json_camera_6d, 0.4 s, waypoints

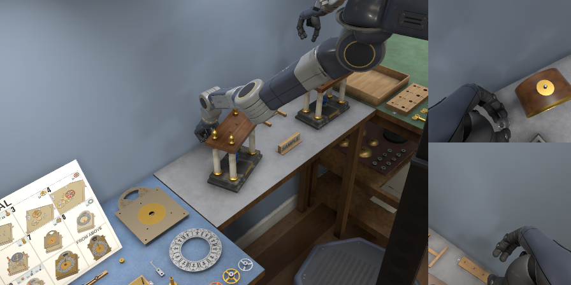R 349 -391 1630, 7 77 64, -68 -43 59, 28, tips 15 25 125, 24 68 125, 6 68 125, -10 40 66, -21 39 59. L 11 -1 1620, 40 78 48, 66 12 -74, 15, tips 15 -31 124, 23 -61 125, 6 -60 125, -10 -40 62, -21 -39 56. Base. Camera 1889, -7 -77 -63
{"right": {"position": [0.349, -0.391, 1.630], "rotation": [-0.729, 0.474, -0.494, -0.682, -0.433, 0.590], "gripper": 0.028, "thumb": [0.015, 0.025, 0.125], "index": [0.024, 0.068, 0.125], "middle": [0.006, 0.068, 0.125], "ring": [-0.010, 0.040, 0.066], "little": [-0.021, 0.039, 0.059]}, "left": {"position": [0.011, -0.001, 1.620], "rotation": [0.637, -0.610, 0.471, 0.660, 0.116, -0.742], "gripper": 0.015, "thumb": [0.015, -0.031, 0.124], "index": [0.023, -0.061, 0.125], "middle": [0.006, -0.060, 0.125], "ring": [-0.010, -0.040, 0.062], "little": [-0.021, -0.039, 0.056]}, "base": [0.000, 0.000, 0.000]}

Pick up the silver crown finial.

{"right": {"position": [0.349, -0.391, 1.630], "rotation": [-0.729, 0.475, -0.493, -0.682, -0.433, 0.589], "gripper": 0.028, "thumb": [0.015, 0.026, 0.125], "index": [0.024, 0.068, 0.125], "middle": [0.006, 0.068, 0.125], "ring": [-0.010, 0.040, 0.066], "little": [-0.021, 0.039, 0.059]}, "left": {"position": [-0.015, -0.023, 1.554], "rotation": [0.586, -0.631, 0.508, 0.701, 0.081, -0.709], "gripper": 0.000, "thumb": [0.016, -0.047, 0.119], "index": [0.022, -0.051, 0.122], "middle": [0.006, -0.052, 0.122], "ring": [-0.010, -0.041, 0.058], "little": [-0.021, -0.040, 0.053]}, "base": [0.000, 0.000, 0.000]}
